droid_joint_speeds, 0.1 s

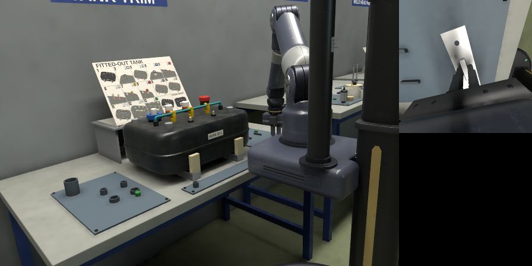R joints 44 61 83 0 36 31, 405 -334 17, 0 0 -100, -96 -26 0, 13. Torso joints 495. Base. Camera -418 839 447, 73 -63 -26, -66 -74 -7

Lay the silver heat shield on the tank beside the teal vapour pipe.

[0.00, -0.21, 0.04, 0.00, 0.17, 0.00, 1.00, 0.001, 0.000, 0.000, 0.00]
